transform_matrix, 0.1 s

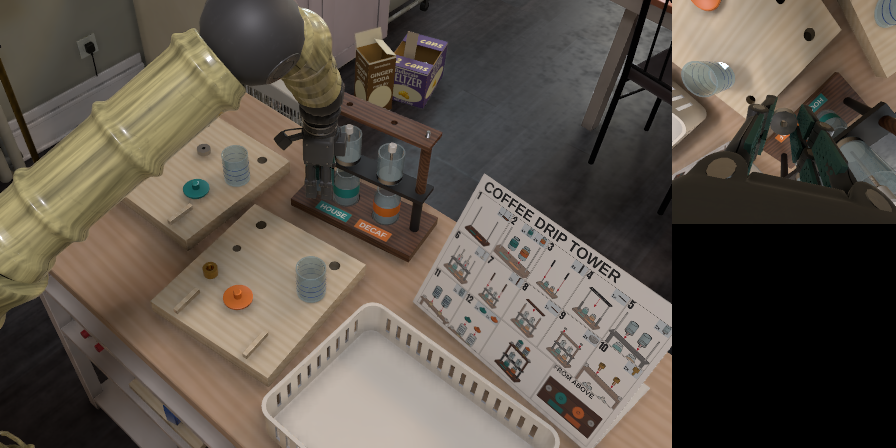R 750 -463 1057, 1 0 -100, 97 23 1, 29. Base. Camera -210 -840 2089, 63 22 -75, 35 -94 2
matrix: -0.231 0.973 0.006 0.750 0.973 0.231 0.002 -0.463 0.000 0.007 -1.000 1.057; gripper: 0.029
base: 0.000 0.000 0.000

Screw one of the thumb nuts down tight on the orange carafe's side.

matrix: -0.427 0.904 0.001 0.758 0.904 0.427 0.000 -0.505 0.000 0.001 -1.000 1.103; gripper: 0.021
